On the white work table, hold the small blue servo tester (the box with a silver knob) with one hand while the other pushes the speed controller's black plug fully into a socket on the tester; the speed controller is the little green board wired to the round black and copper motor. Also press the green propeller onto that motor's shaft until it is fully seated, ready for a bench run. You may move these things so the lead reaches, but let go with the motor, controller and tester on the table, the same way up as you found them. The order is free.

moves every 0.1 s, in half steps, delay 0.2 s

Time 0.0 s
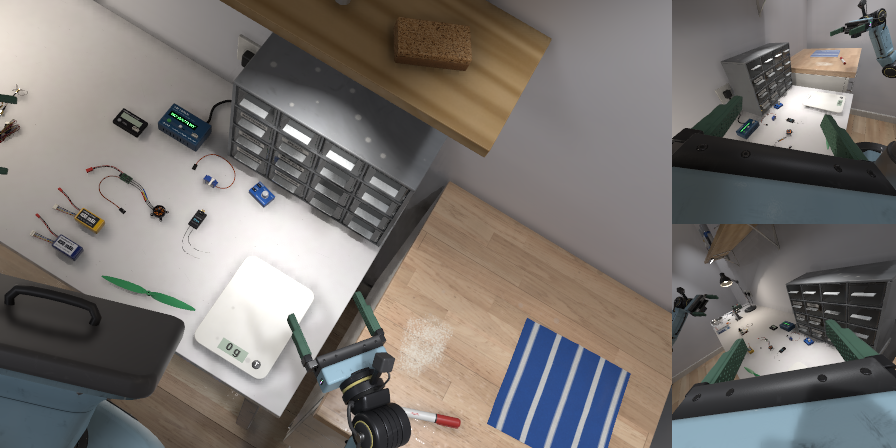C565 R550786333461512591592508539110e556839240 L417788401598519501495534406110e344816339

hold
R498502501 L502502500498498500500
R494506507503502497468 L506504501496498501460
R488512514506504493500 L511510505489494503460
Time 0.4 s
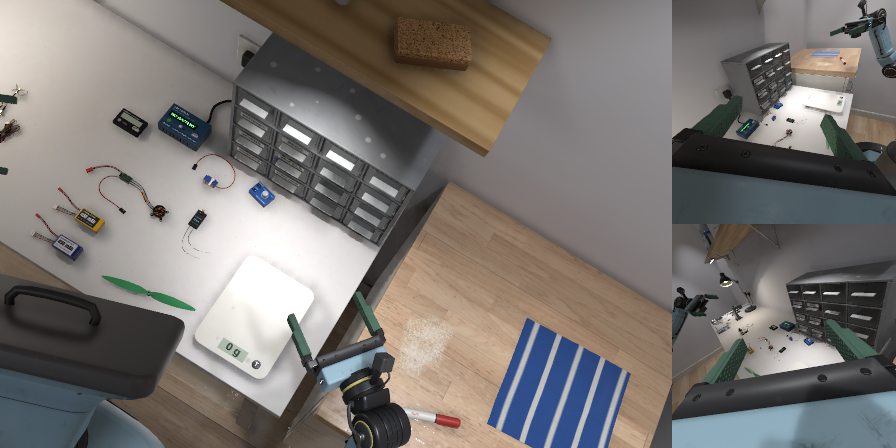C565 R550786333461512591592508539110e556839240 L417788401598519502495533406110e344816338

R480518522511504490500 L519516507481490504460
R472526530514506487500 L527522509474488504460
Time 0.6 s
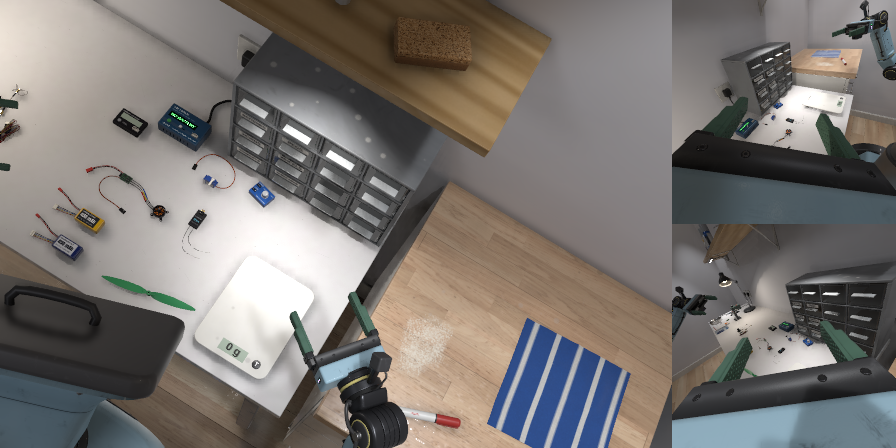C565 R549787335462511592593505537082e554840240 L418789402598520503496530405082e343816338

R467532535514508485500 L531526510471486507460
R464532537516508483500 L533528510469484507469
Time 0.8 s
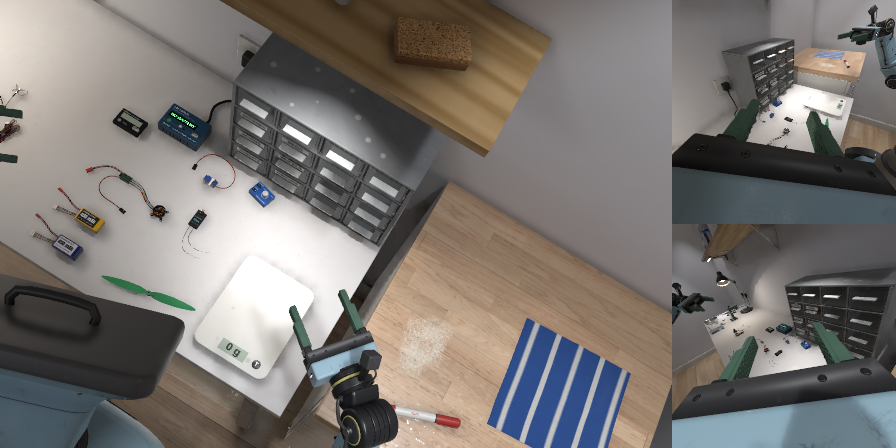C565 R545790338465508593593498536078e550843241 L421791403597522505500520402053e343815338

R464532539517508481500 L533528510468484506500
R464534539516508483500 L533528510468484506500
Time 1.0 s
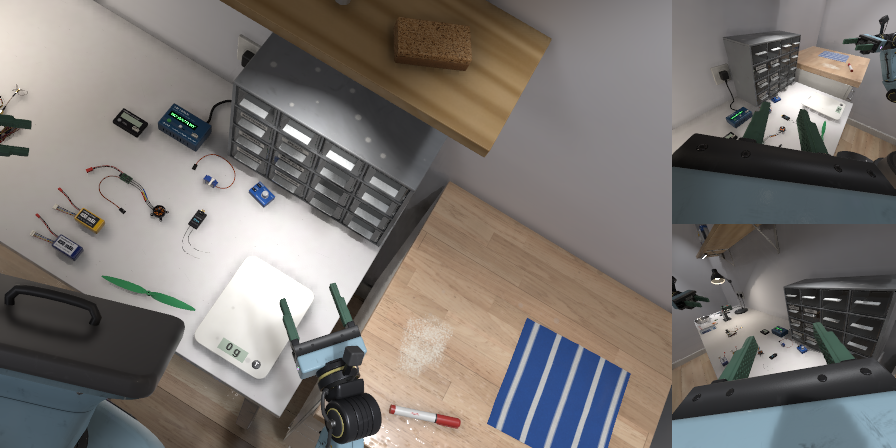C565 R542794342468505595594490532078e544846242 L425795404596526508506509401024e342813338

R464534539516508483500 L533528510468484506500
R464534539516508483500 L535528509468484506500
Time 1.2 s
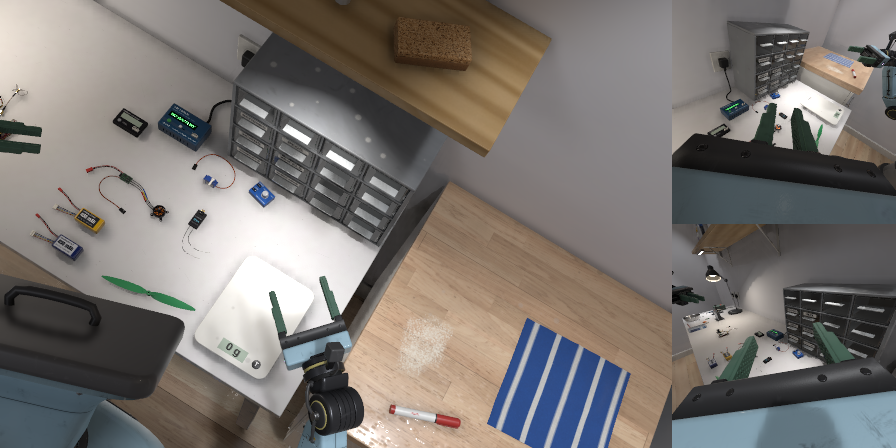C565 R537797346471501596594482529078e538849242 L428798405595529510512497401022e341810339

R464532539516508483500 L535528509469484507500
R464534537516508483500 L535528510469484507500
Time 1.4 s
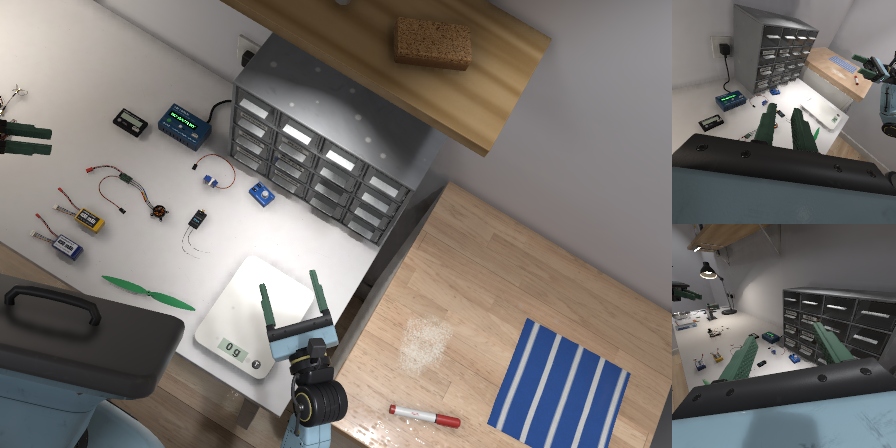C565 R532802351474495597593473523078e532851243 L433802407593534513520483404022e340807341

R467534535516508483500 L533528508468484506500
R467534535514508485500 L535530507467484508500
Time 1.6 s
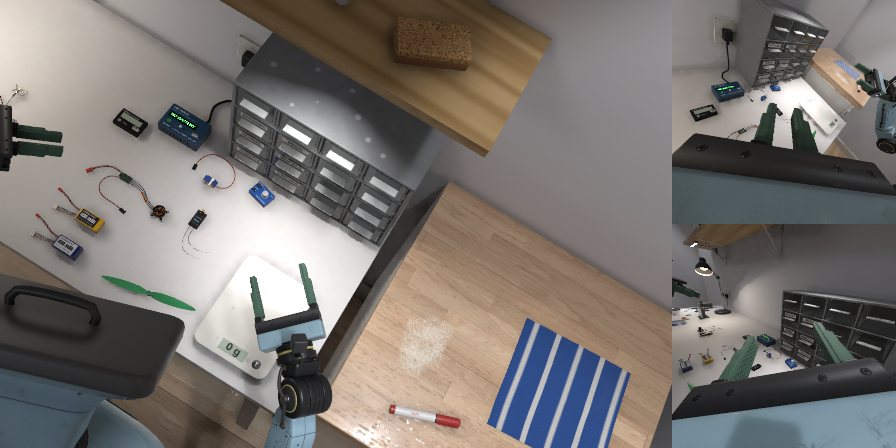C565 R529804354476492597592467520078e527853243 L436804407592537514524475406022e339802343

R469532536510506486500 L537530507467484508500
R475532533505506489500 L535528509468484506500
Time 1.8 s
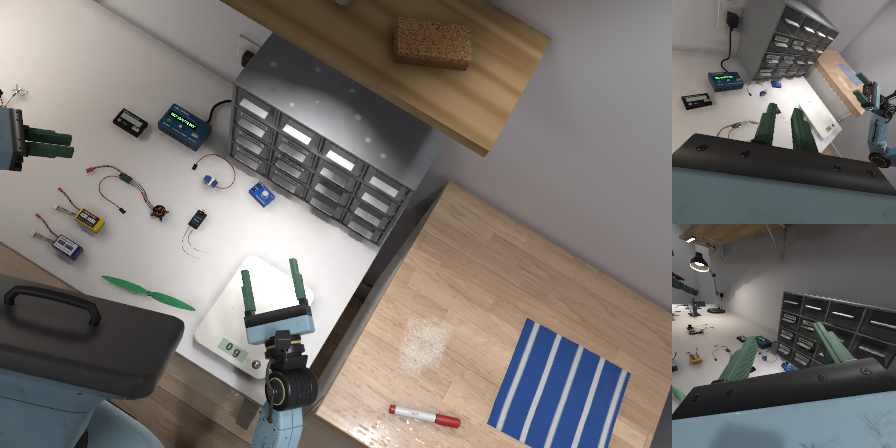C565 R526808358479487597591461515078e523854243 L439807408590542515531464412022e339796347

R480530532502504490500 L533528508469484507500
R484530531498504493500 L533528508469484507500
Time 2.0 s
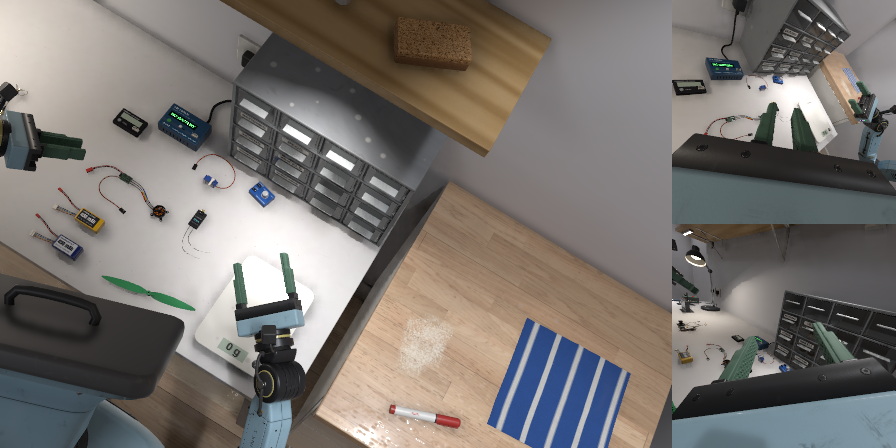C565 R523811362480486597589456512078e520854244 L443811409587546515538455419022e340792350

R489530530493504496500 L533528508468484506500
R493530529490502498500 L533528508469484509500
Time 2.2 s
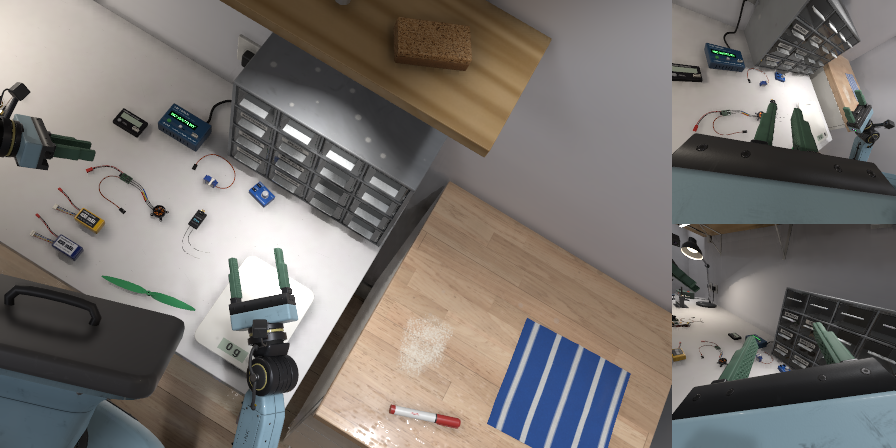C565 R521814365481487597588454511078e519854246 L446814410585550515544447427022e343794353

R496530526485502501500 L529528507471482509500
R502530525481502504500 L525526506473480510500
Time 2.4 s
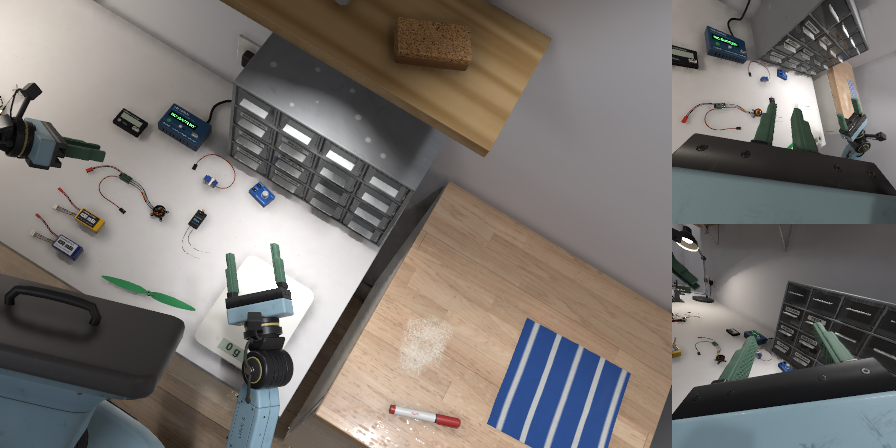C565 R520818369482492598588453512078e517855248 L450818411582555514551439439022e347797357

R505528524478500505500 L522528503475478510500
R507528522476500506500 L520526503477478511500
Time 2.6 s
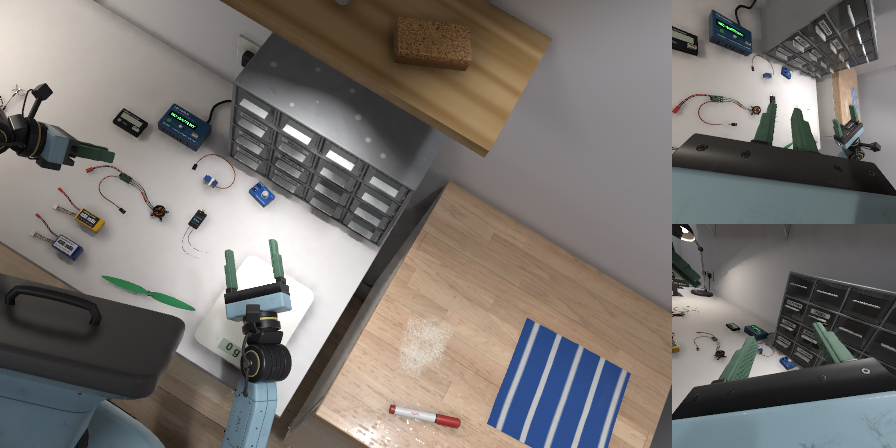C565 R520821371483497598588455514078e514855251 L452820412580559514556436447022e350799359

R509528521476502506500 L516526502479476511500
R507528522476502506500 L510526500481476512500
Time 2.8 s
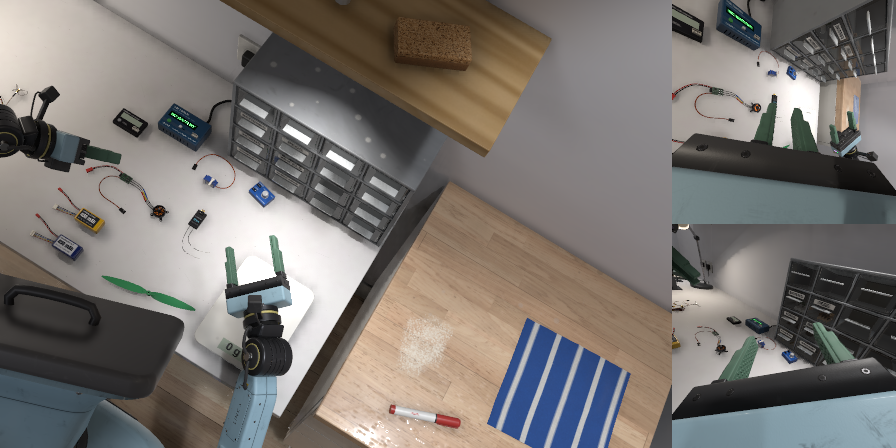C565 R521824374483505598589458518078e513854255 L454823412576563515563434458022e353801361

R507528522476500506500e492492539 L509526498482474514500
R507528520476500506500 L507526498484472517500
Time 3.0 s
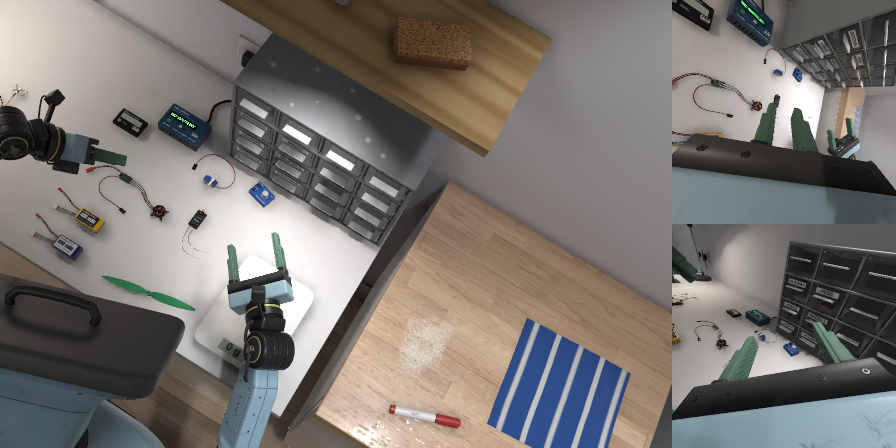C565 R521827376483514598590462521078e512854259 L455826412572568517569435469022e355802362

R507528520476500506500 L503526497486472517500
R507528520474500506500 L499526496486472517500
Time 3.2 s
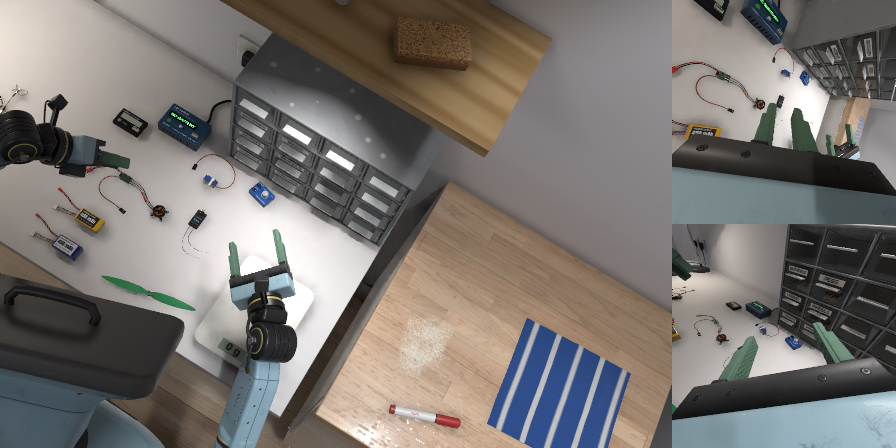C565 R522831379482524595591467525078e512853263 L456830412564574521577439484022e358803364

R509528521474500506500 L497526497486470517500
R507526520476500506500 L497526495487470518500
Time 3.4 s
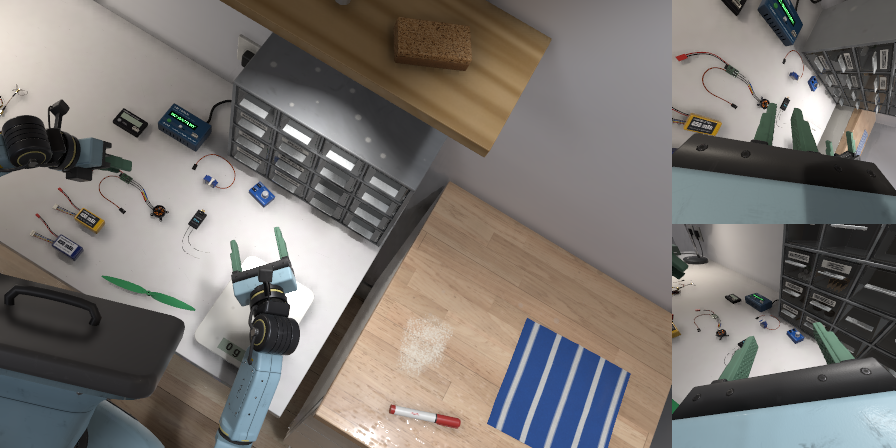C565 R523834381482533593592472528078e513852267 L456833411556579523582443496022e360804365

R507526520476500506500 L499524496487470518500
R507528520476502506500 L499524494487470518500
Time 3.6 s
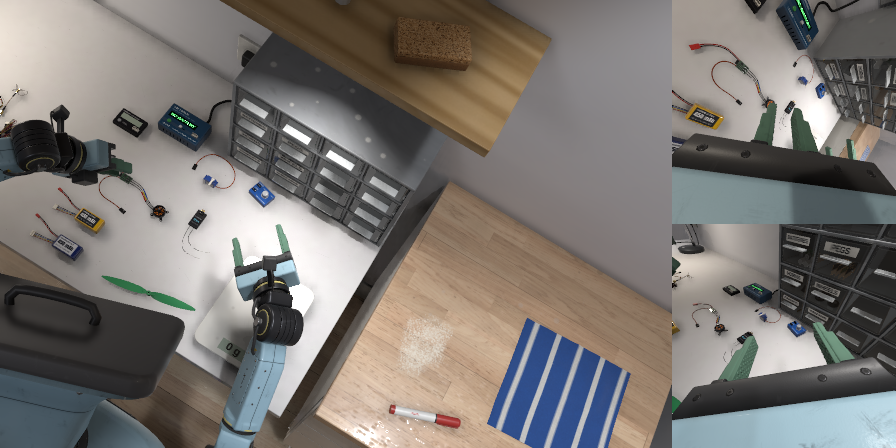C565 R524836383481539590592476530078e514850271 L456835411550583525585447505022e363805366

R507528520474502506500 L497524495487472518500
R504524517476500506500 L496526493487472518500
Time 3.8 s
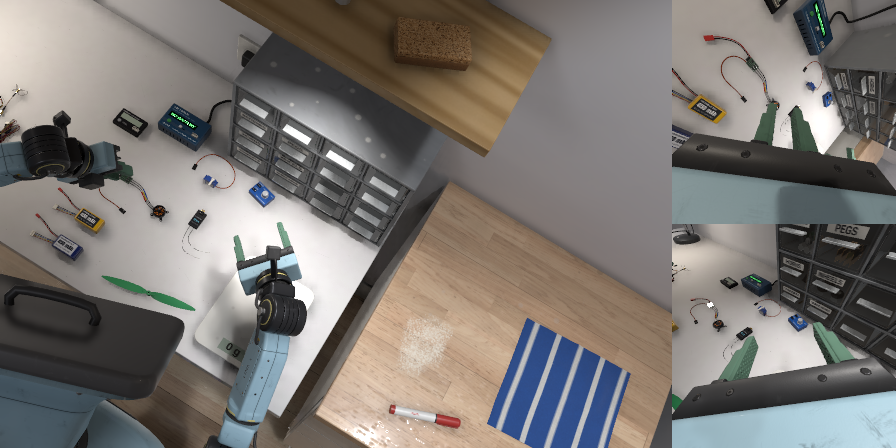C565 R525840386480548585593482532078e515848275 L455838410539588526587455520022e366806368

R504520515480500505500 L498526493487470519500
R503516511485500504500e522488520 L498524493487470519500
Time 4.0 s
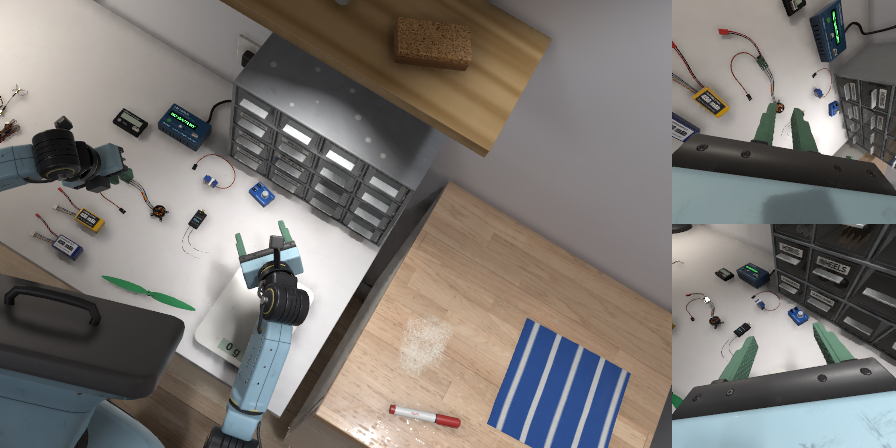C565 R525842387479554582593486533078e517846279 L455840410533591526587460528022e370807369

R502510507489500503500e526490511 L498524493487472518500
R503506503e518494502 L496524491487472518500
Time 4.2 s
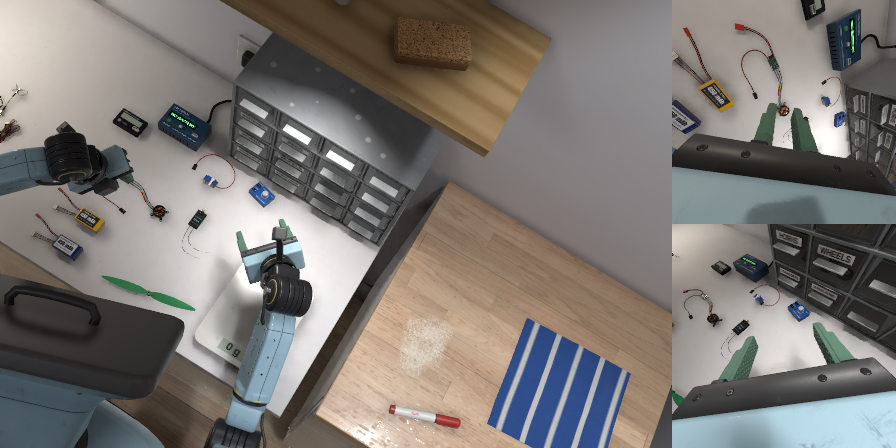C565 R526844389478559578594490534078e519845281 L455843409521595524585470543022e374809371

L496524491487470518500
L498524491487470519500
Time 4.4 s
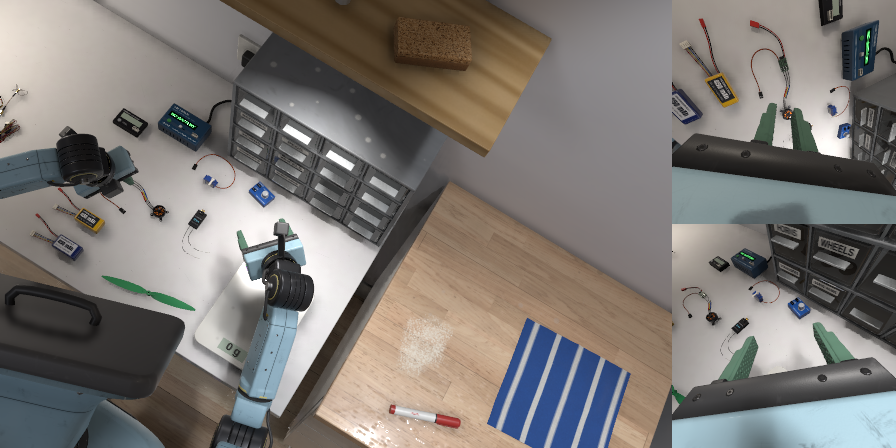C565 R526844389478560577594491534078e521844282 L454845408515596522583476550022e379810372

L498524491487472518500
L498524489487472518500e537502509
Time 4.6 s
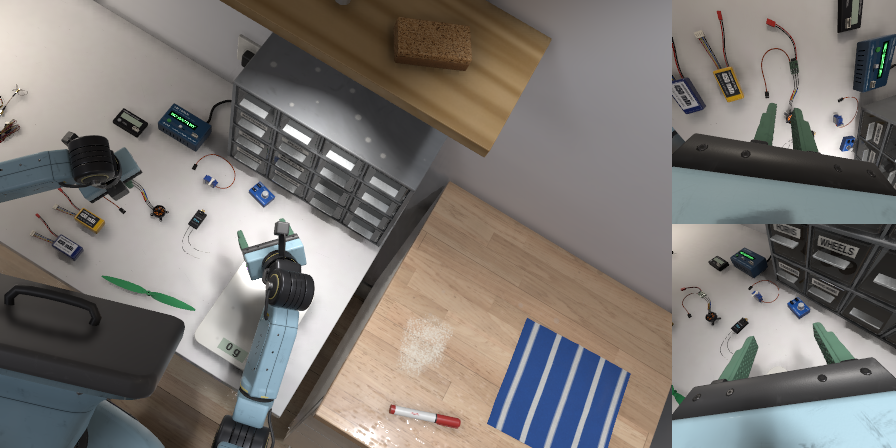C565 R526844389478560577594491534078e521844282 L454848407505598519578484560022e383811373

L498528489487474518500e533496510
L499536494491480512500e523498506
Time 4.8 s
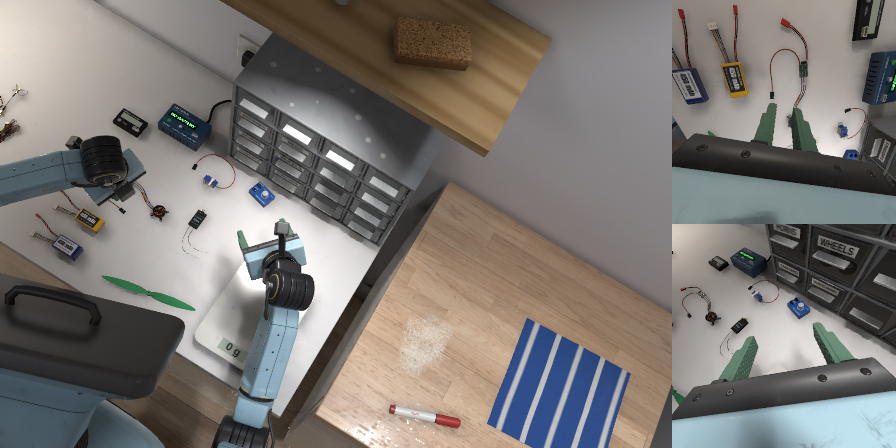C565 R526844389478560577594491534078e521844282 L454851405495599513570494571022e387811373

L499548498494488507500
L498546500497494503500
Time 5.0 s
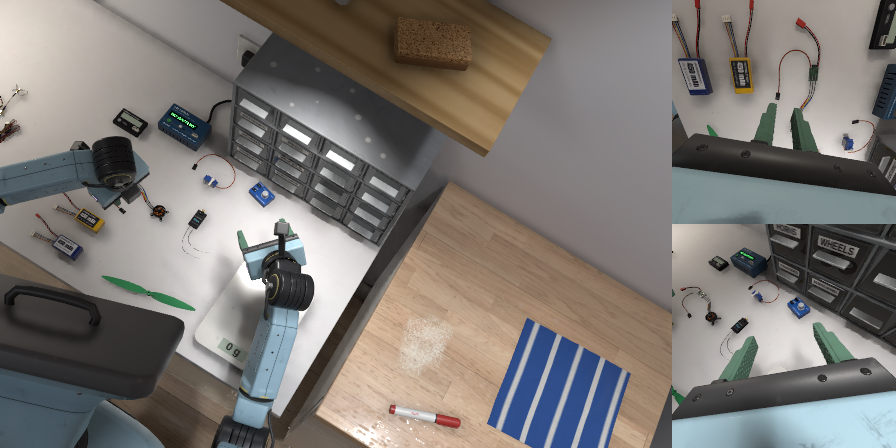C565 R526844389478560577594491534078e521844282 L454856405490599510565499576022e390811374

L500536500
L500522500
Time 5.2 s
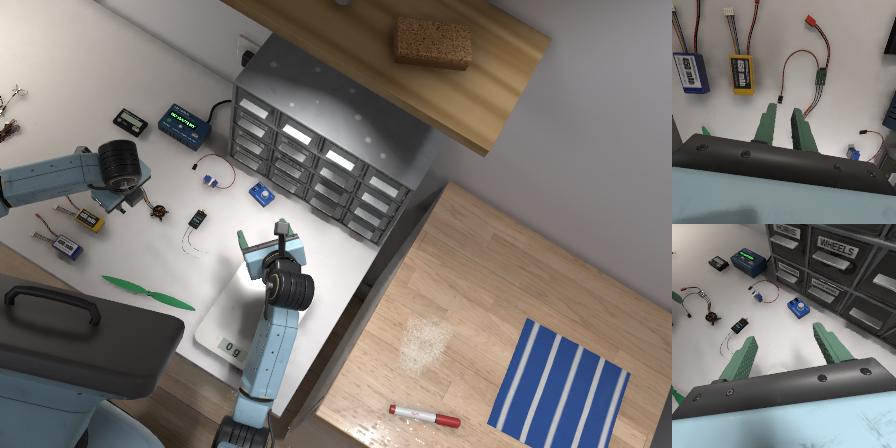C565 R526844389478560577594491534078e521844282 L453860405489599509564500577022e391813373

hold
hold
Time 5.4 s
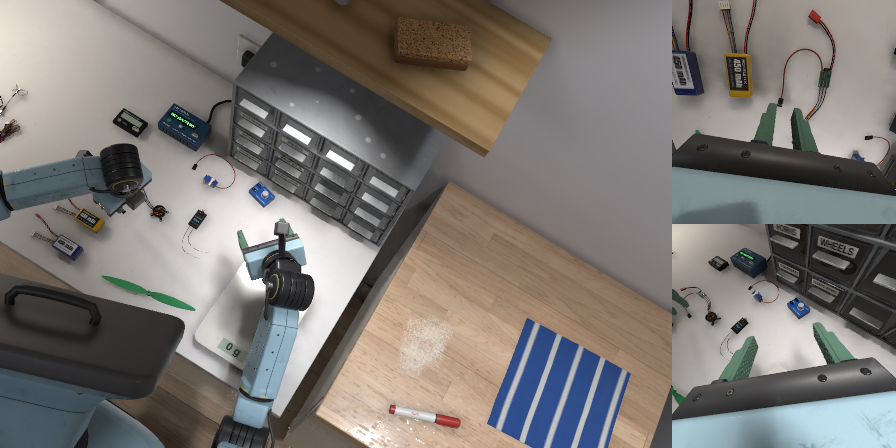C565 R526844389478560577594491534078e521844282 L453862405489599509564500577022e391814373

R500500502 L498502500
R501504506501498502500 L493508502
R501510513503496505500 L486516505
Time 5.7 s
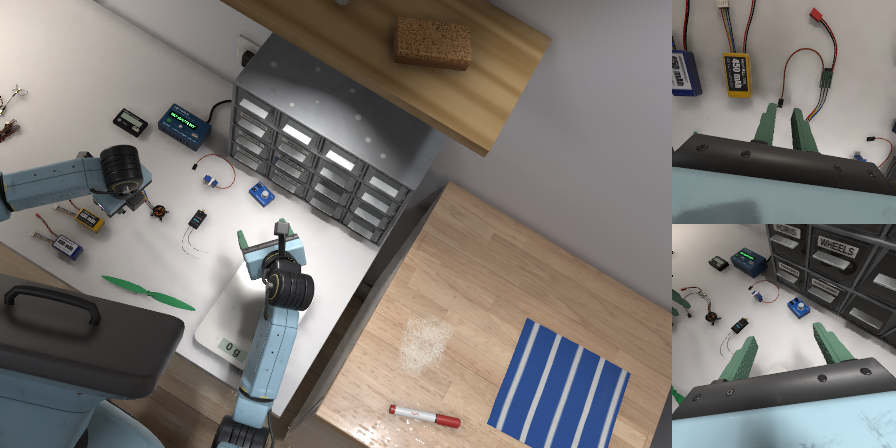C565 R526844389478560577594491534078e521844282 L453862405489599509564500577022e391814373

R505522522504494507500 L484526506
R506530532508492510500 L485530504
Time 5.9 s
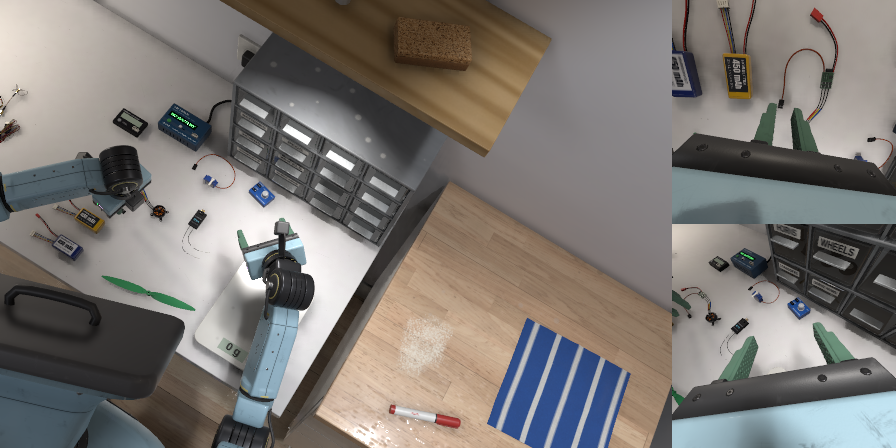C565 R526845390476559577593492535078e522844282 L452864405489599509564500577022e389814372

R508540541509488513500 L491526502
R509542546509488513500 L498520501
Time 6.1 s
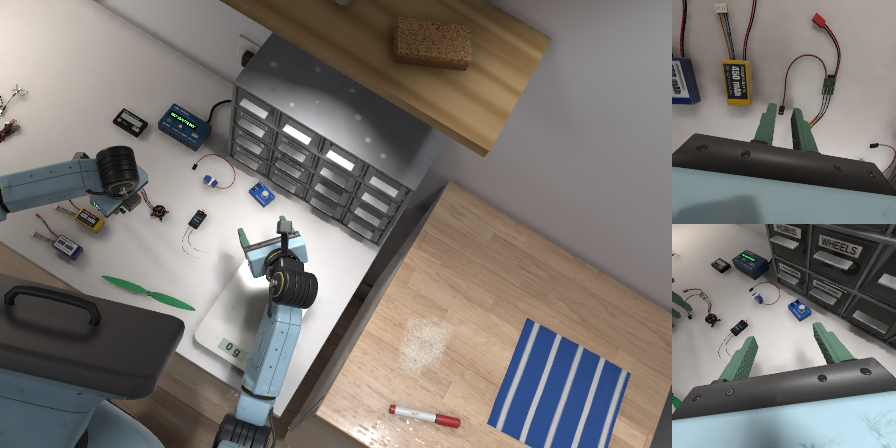C565 R526848393473557578593494537078e523843283 L450867406489599509564500577022e388815372

R508542545508490510500
R504538542506494508500
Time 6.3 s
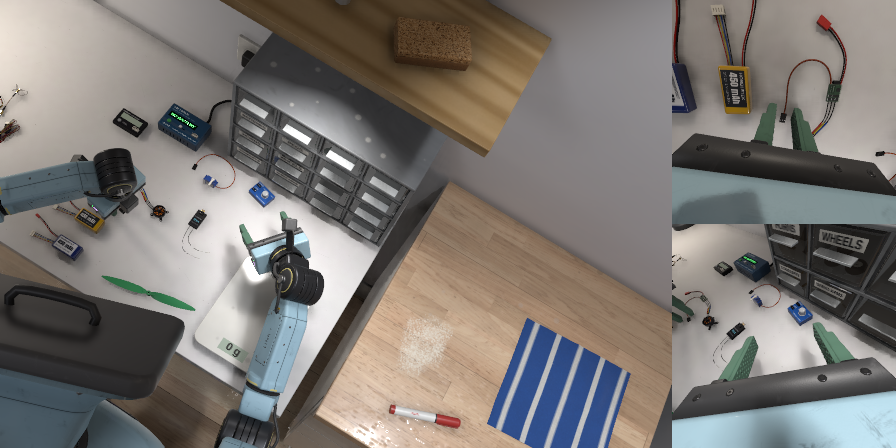C565 R527852398466553578591497541078e525841286 L450869406489599509564500577022e388815371

R503534538503496505500 L500508500
R503528530
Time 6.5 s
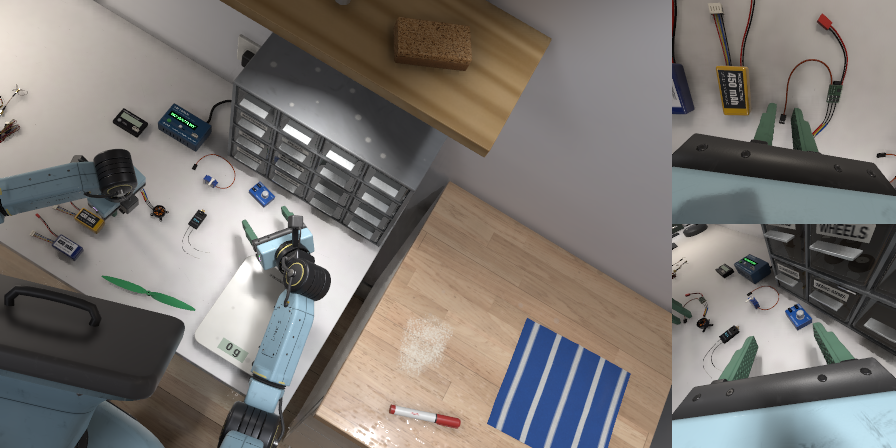C565 R528858403461549578589500545078e526838290 L450869406489599509564500577022e388815371

R503520521
R501512513
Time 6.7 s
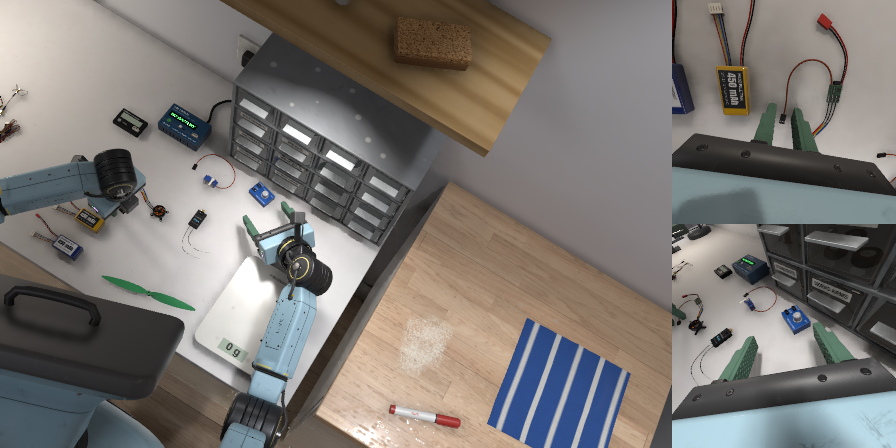C565 R528861407460548578589500546078e527835293 L450869406489599509564500577022e388815371

R501506506
hold
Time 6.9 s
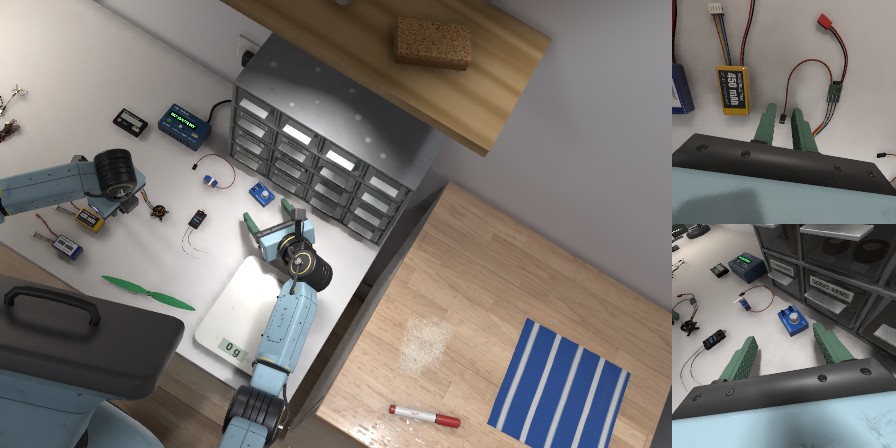C565 R528862408460548578589500546078e527834294 L450869406489599509564500577022e388815371

hold
hold
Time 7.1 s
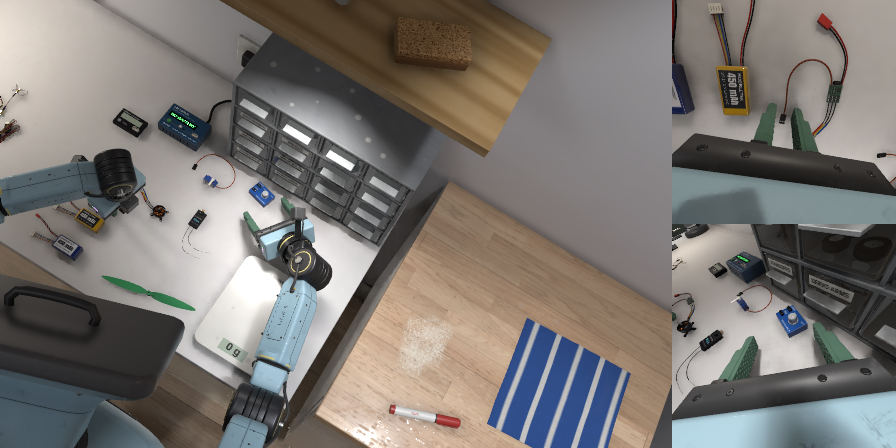C565 R528862408460549578589500545078e527834295 L450869406489599509564500577022e388815371

R497504505 L500506500
R495508511 L500504500500500500478
R493510519
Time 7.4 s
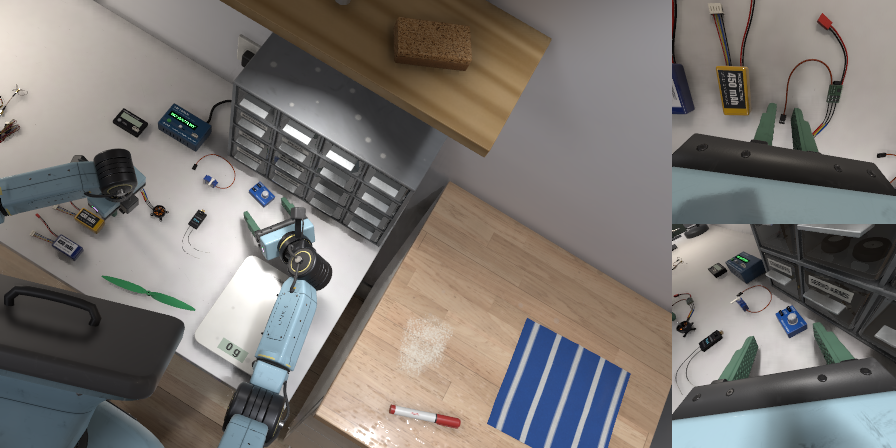C565 R528862408460549578589500545078e527833295 L450869406489599509564500577022e388815371

R492514525
R491514527
